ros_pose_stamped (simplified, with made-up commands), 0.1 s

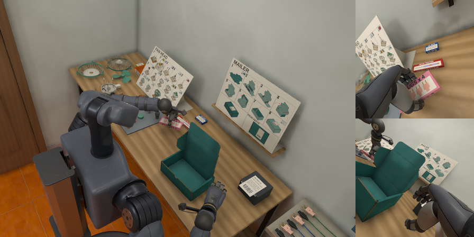R 455 -188 118, 50 31 -81, 69 42 59, 57, tips 15 11 124, 21 83 125, 4 83 126, -12 83 122, -27 85 109. L 597 325 85, 1 0 -100, -83 -55 -1, 52, tips 15 -13 124, 21 -80 126, 4 -80 125, -12 -80 121, -28 -77 110. Base. Camera -190 -647 1211, 49 57 -66, 81 -58 9
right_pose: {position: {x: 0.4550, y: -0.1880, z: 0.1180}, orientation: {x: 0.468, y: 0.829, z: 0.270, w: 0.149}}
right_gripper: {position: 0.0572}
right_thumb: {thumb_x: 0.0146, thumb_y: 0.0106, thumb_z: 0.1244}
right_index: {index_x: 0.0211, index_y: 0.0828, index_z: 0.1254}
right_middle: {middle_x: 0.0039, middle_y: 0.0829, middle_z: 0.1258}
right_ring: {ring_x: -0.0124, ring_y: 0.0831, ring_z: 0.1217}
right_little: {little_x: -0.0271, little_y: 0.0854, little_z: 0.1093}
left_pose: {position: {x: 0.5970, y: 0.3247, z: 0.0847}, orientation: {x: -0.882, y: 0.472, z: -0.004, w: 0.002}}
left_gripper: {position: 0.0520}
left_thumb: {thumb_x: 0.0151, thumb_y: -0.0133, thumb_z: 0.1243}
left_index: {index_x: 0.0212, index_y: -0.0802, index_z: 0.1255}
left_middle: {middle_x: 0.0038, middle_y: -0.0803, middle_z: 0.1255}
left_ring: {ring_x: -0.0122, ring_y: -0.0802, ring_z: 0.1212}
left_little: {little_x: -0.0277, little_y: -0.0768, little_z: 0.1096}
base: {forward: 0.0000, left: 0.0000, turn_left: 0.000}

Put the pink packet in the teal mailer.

right_pose: {position: {x: 0.4549, y: -0.1879, z: 0.1181}, orientation: {x: 0.468, y: 0.829, z: 0.270, w: 0.149}}
right_gripper: {position: 0.0578}
right_thumb: {thumb_x: 0.0146, thumb_y: 0.0104, thumb_z: 0.1243}
right_middle: {middle_x: 0.0033, middle_y: 0.0838, middle_z: 0.1256}
right_ring: {ring_x: -0.0121, ring_y: 0.0829, ring_z: 0.1217}
left_pose: {position: {x: 0.5483, y: 0.3050, z: 0.0963}, orientation: {x: -0.866, y: 0.499, z: -0.001, w: -0.002}}
left_gripper: {position: 0.0369}
left_thumb: {thumb_x: 0.0161, thumb_y: -0.0378, thumb_z: 0.1198}
left_index: {index_x: 0.0210, index_y: -0.0670, index_z: 0.1239}
left_middle: {middle_x: 0.0039, middle_y: -0.0726, middle_z: 0.1243}
left_ring: {ring_x: -0.0118, ring_y: -0.0772, ring_z: 0.1212}
left_little: {little_x: -0.0278, little_y: -0.0767, little_z: 0.1096}
base: {forward: 0.0001, left: 0.0000, turn_left: 0.000}
